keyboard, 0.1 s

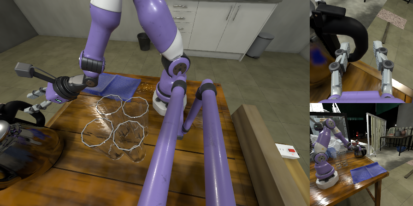R -379 267 215, -93 30 -21, -28 -24 93, 39. Camera 400, 0 78 63, 100 0 0

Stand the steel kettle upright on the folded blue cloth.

> a10 f3 s2
